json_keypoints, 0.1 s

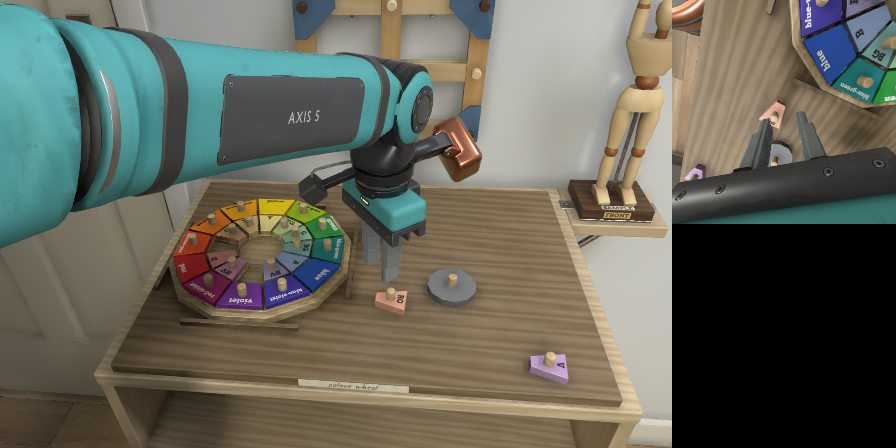R 607 -210 81, 0 1 -100, 75 66 1, 30. Camera 81 -276 541, 78 18 -60, 20 -98 -4
{"arm": {"points": [607.3, -210.7, 200.6, 588.5, -226.7, 80.5, 626.3, -193.2, 80.7]}}

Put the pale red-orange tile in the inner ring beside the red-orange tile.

{"arm": {"points": [600.2, -224.4, 192.3, 579.8, -239.0, 72.3, 621.4, -210.3, 72.4]}}
